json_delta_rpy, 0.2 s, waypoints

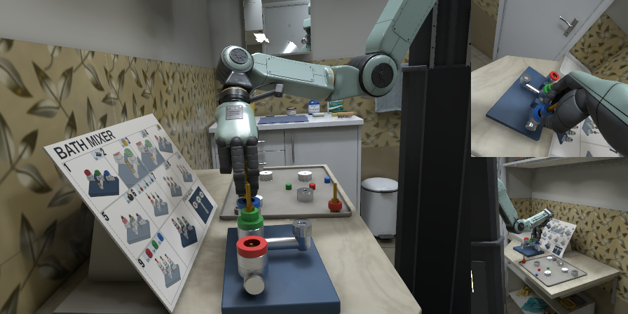R 611 -246 132, 0 0 -100, 82 57 0, 24, tips 20 34 148, 31 77 150, 8 77 150, -13 52 68. Base. Camera 1104 140 337, -75 -62 -23, -63 78 -7

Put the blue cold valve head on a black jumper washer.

{"arm": {"position": {"x": -0.2, "y": 0.9, "z": -4.1}, "grip": 0.07, "thumb": {"thumb_x": 0.2, "thumb_y": 8.1, "thumb_z": -2.0}, "index": {"index_x": -0.8, "index_y": -4.9, "index_z": -1.2}, "middle": {"middle_x": 0.0, "middle_y": -3.9, "middle_z": -1.3}, "ring": {"ring_x": 0.0, "ring_y": 0.1, "ring_z": 0.0}}}
